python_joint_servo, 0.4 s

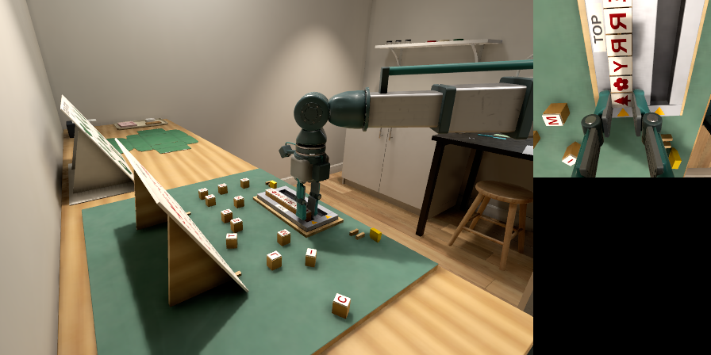R joints 46 87 95 102 0 -87 44, 506 -474 52, 0 0 -100, -100 0 0, 21. Torso joints 641. Base. Camera 899 -44 370, -51 -77 -38, -83 55 -1
arm.servo_j([0.805, 1.522, 0.095, 0.102, 0.000, -1.521, 0.766])
arm.gripper.move(0.021)
torso.move(0.641)
base.move(0.000, 0.000, 0.000)

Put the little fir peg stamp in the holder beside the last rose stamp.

arm.servo_j([0.805, 1.519, 0.095, 0.103, -0.001, -1.518, 0.765])
arm.gripper.move(0.032)
